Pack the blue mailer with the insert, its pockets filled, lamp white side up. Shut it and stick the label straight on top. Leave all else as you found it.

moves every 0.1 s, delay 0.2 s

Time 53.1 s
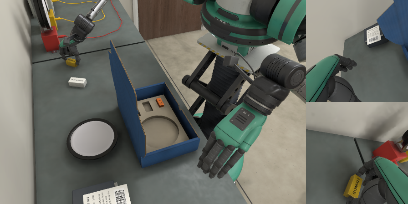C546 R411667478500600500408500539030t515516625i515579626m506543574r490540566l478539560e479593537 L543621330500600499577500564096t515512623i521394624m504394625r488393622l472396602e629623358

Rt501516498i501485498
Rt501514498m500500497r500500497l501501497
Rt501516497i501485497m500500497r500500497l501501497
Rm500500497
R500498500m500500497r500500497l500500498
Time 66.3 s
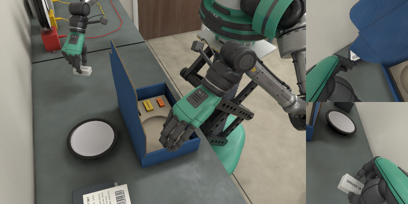C546 R435651445502600499477499403015t515525624i516567625m507544564r490541557l478541552e479594542 L523621345500600499585500552096t515512623i521394624m504394625r488393622l472396602e612623361

R557496496498517498500r499502499
R558497490498519500500
R557498484499521502500
R555498479499522504500
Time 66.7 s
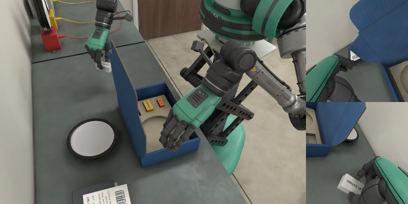C546 R458647445504600495457497410015t515525624i516567625m507545562r490542556l478542551e483591553 L523621345500600499585500552096t515512623i521394624m504394625r488393622l472396602e612623361

R552497473500524505500e482516448
R549496468500525506500e481518428
R543494461500525505500e487518411
R535494456500525504500e496516407
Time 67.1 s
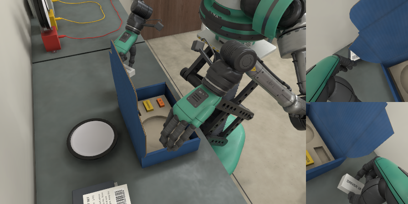C546 R480647437496600494431493428015t515525624i516567625m507545562r489543556l478542551e479596542 L523621345500600499585500552096t515512623i521394624m504394625r488393622l472396602e612623361

R517492451498521501500
R500492450495516499500
R487503454494511497500
R484516463494507497500
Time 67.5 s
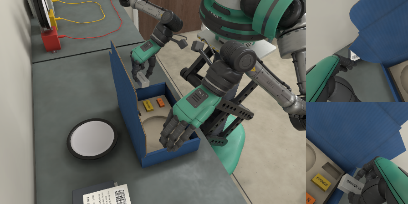C546 R493644420488599495412487454015t515525624i516567625m507545562r489543556l478542551e476603508 L523621345500600499585500552096t515512623i521394624m504394625r488393622l472396602e612623361

R487524477496504498500
R494525490e504508497
R498516497499500500500
R499506500
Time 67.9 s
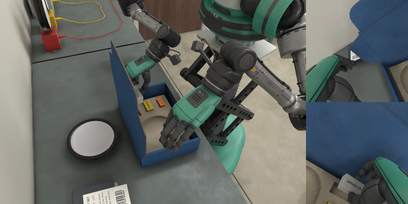C546 R488648404490599489407487466015t515525624i516567625m507545562r489543556l478542551e480607496 L523621345500600499585500552096t515512623i521394624m504394625r488393622l472396602e612623361

hold
hold
R498506500500501499500
R496512500
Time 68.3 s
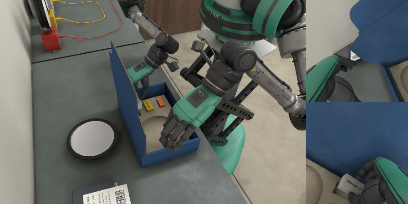C546 R487653403490599488407487467015t515525624i516567625m507545562r489543556l478542551e481608496 L523621345500600499585500552096t515512623i521394624m504394625r488393622l472396602e612623361

R496516500
R498516501
R500513501
R500509501
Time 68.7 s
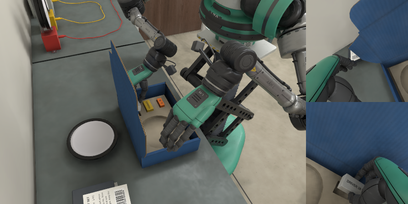C546 R486657403491599488406488467015t515525624i516567625m507545562r489543556l478542551e481609497 L523621345500600499585500552096t515512623i521394624m504394625r488393622l472396602e612623361

R500505500
R501503500
R501501501
R501501502t502513497i501487497
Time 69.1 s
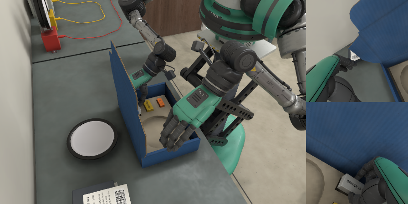C546 R486661403491599488406488467015t515525624i516567625m507545562r489543556l478542551e482611497 L523621345500600499585500552096t515512623i521394624m504394625r488393622l472396602e612623361

R501501502500500499500
R500503501501500498500
R499504499504500497500
R498505497506500496500t501510498i501490498
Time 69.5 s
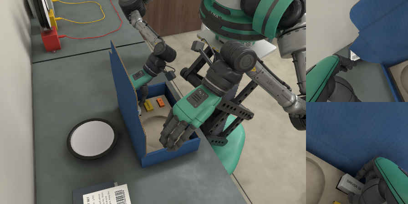C546 R486662404492599488406488467015t516525624i515567625m507545562r489543556l478542551e482612497 L523621345500600499585500552096t515512623i521394624m504394625r488393622l472396602e612623361

Rt500503499i500497499e500496494
Rt500499500i500501500
Rt500499500i500501500
Rt500498500i500502500
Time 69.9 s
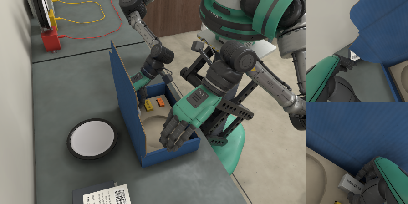C546 R486664403496600494406494467016t516525624i515567626m507545562r489543556l478542551e482611495 L523621345500600499585500552096t515512623i521394624m504394625r488393622l472396602e612623361

Rt500498500i500502500
R500500500t500496500i500504500
Rt500498500i500504500m500499504r500498504l501498502
Rm500499506l501498503
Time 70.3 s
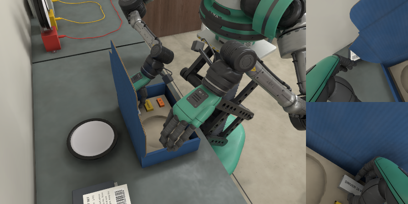C546 R486664403496600494406494467019t515522624i515570626m507545562r489543556l478542551e482611495 L523621345500600499585500552096t515512623i521394624m504394625r488393622l472396602e612623361

Ri500503500r500499504
Rr500500502
Rl500500501
Rl500500501
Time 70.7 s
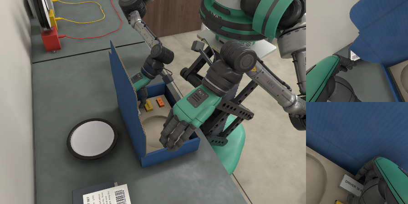C546 R486664403496600494406494467023t515520624i515573626m507544568r490541559l479540554e482611495 L523621345500600499585500552096t515512623i521394624m504394625r488393622l472396602e612623361

Ri501501500
hold
R501497500
R502485501
R505470503500499500500i499500500
R508460511500496500500i499499500m500500503r500500502l500500502
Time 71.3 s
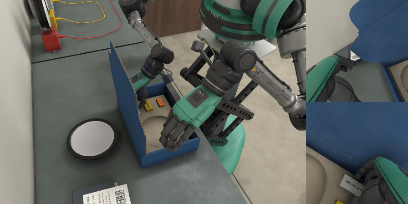C546 R486663403496600494406494467024t515520624i516575626m507544568r490542561l478540555e482611495 L523621345500600499585500552096t515512623i521394624m504394625r488393622l472396602e612623361

R510459521500491500500m500500504r500498503e488482520
R503470536500482500500t500499500m500500504r500498503e484482546
R494484548500474499500m500500503r500499503l501500502e486484571
R485494554501470499500e493485586
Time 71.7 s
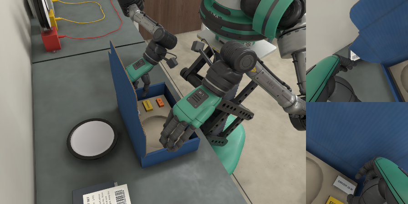C546 R489649408496600493408494461023t515520624i515574626m507543571r490541562l478540556e479606499 L523621345500600500585500552096t515512623i521394624m504394625r488393622l472396602e612623361

R480497554501470499500t500497500i500502500e504482588
R474496551501473499500t500492500i500508500r500500501l500500501e513480582
R469493548501475499500t500487500i500513500e519478572
R464491544501478499500t500483500i500517500l500499501e522481559
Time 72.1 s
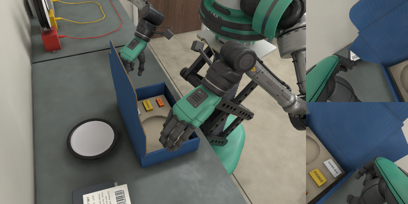C546 R485645428500600494429496429024t515519624i515574626m507543574r490540565l479540558e476599531 L523621345500600500585500552096t515512623i521394624m504394625r488393622l472396602e612623361

R460489541501480499500t500482500i500518500m500500501e521482544
R458488538501482500500t500482499i500517498
R457488537501483500500t500486499i501512498
R457487536502484500500
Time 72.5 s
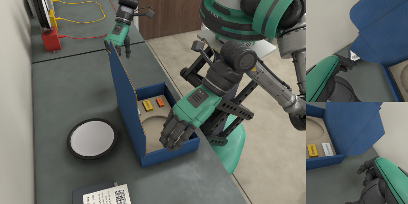C546 R471642446504600496455498411052t515502624i515594626m507543574r490540566l478539559e485591555 L523621345500600499585500552096t515512623i521394624m504394625r488393622l472396602e612623361

R457487534502484500500i500503499
R461488530502486500500
R466489526501488500500
R475492519501491500500
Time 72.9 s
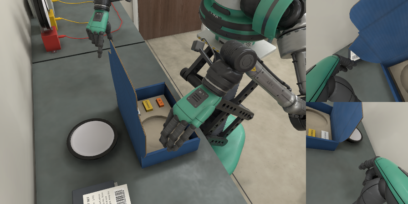C546 R454637461505600499477500403071t515488623i516605624m507543575r490540566l478539559e490588563 L523621345500600499585500552096t515512623i521394624m504394625r488393622l472396602e612623361

R484495512501494500500
R492498505
R497499502
hold
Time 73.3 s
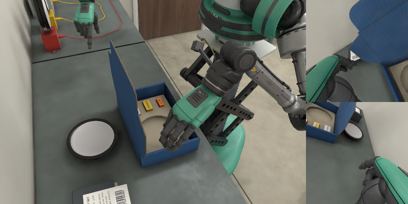C546 R443633470505600500490501401072t515488623i515606624m507543575r490540566l478539559e489588562 L523621345500600499585500552096t515512623i521394624m504394625r488393622l472396602e612623361

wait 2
B500500501
B501498509
B501496523
B502493538
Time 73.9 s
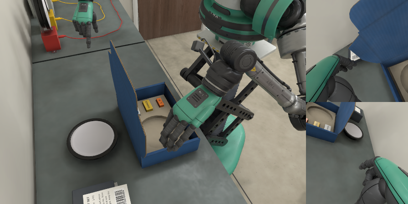C546 R442633470505600501491501400072t515488623i515606623m507543575r490540566l478539559e489588561 L523621345500600499585500552096t515512623i521394624m504394625r488393622l472396602e612623361

B503492551
B504490561
B504489570
B505487575
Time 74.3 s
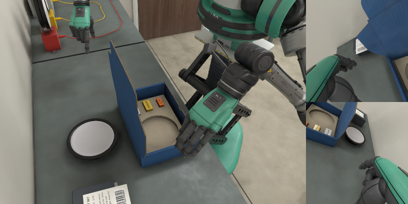C546 R441633458505600501500501400072t515488623i515606623m507543575r490540566l478539559e479588553 L534621341500600499580500560096t515512623i521394624m504394625r488393622l472396602e621623366

B505487578
B505487577
B505488573
B504489566
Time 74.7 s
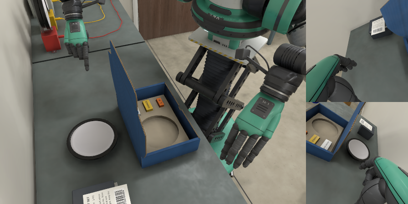C546 R444633432505600502521501402072t515488623i515606623m507543575r490540566l478539559e461588532 L559621336500600500566500576096t515512623i521394624m504394625r488393622l472396602e639623379

B503491557
B503493545
R501499501 B502495532
B501497517
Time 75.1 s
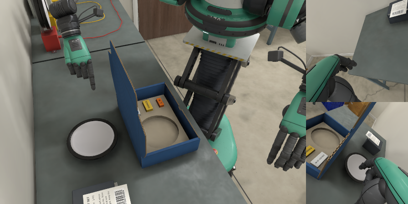C546 R451633408504600503539501408072t515488623i515606623m507543575r490540566l478539559e448588510 L582621336500600500550500587096t515512623i521394624m504394625r488393622l472396602e652623393

hold
hold
hold
hold
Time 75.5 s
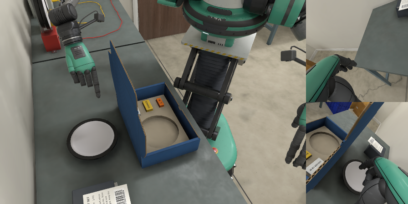C546 R454633401504600503545501411072t515488623i515606623m507543575r490540566l478539559e445588503 L589621337500600500544500590096t515512623i521394624m504394625r488393622l472396602e656623399

hold
hold
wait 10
R497504488499493501500
R494508474498486503500
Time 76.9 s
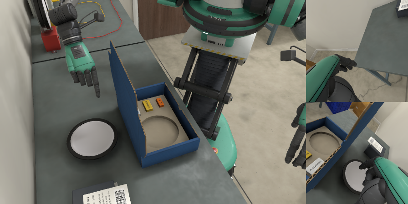C546 R454633401504600503545501411072t515488623i515606623m507543575r490540566l478539559e445588503 L589621337500600500545500590096t515512623i521394624m504394625r488393622l472396602e656623398

R492513460497481506500
R491515453495478508500
R492517451492479510500
R494517451488482512500
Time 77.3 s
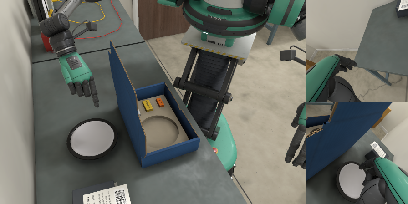C546 R451637389498600500562501422072t515488623i515606623m507543575r490540566l478539559e445590491 L589621337501600500545500590096t515512623i521394624m504394625r488393622l472396602e656623398

R495517452483486514500e510508469
R496518453479488515500
R495522455479488514500
R495525459482486512500
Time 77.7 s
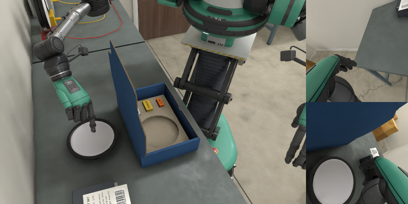C546 R448644368484597480579501439072t515488623i515606623m507543575r490540566l478539559e449595472 L589621337501600500545500590096t515512623i521394624m504394625r488393622l472396602e656623398

R495522467487486509500
R496517476491488506500
R497510487495493504500
hold
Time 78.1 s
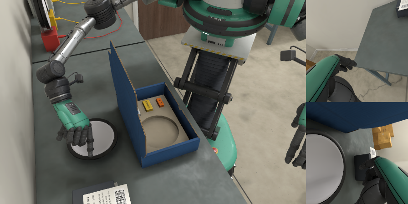C546 R446652351477587456590501456072t515488623i515606623m507543575r490540566l478539559e456602462 L589621337501600500545500590096t515512623i521394624m504394625r488393622l472396602e656623398

hold
R500499500499500500500
hold
hold
